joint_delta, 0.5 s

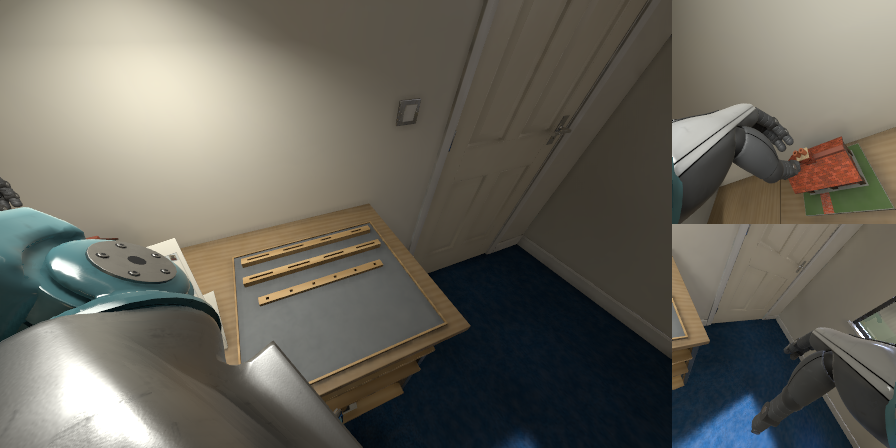R joints 76 52 -58 134 -123 100 -111, 429 -200 308, 0 0 -100, 100 0 0, 96, tips 15 -12 123, 21 106 124, 4 106 125. L joints 43 147 -105 82 152 -20 -7, -76 801 333, 1 7 -100, -11 -99 -7, 24, tips 15 -27 124, 24 -67 126, 7 -67 125. Torso joints 375. Base. Head 43 41. Camera 108 57 619, 55 51 -66, 68 -73 0

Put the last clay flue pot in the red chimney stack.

done
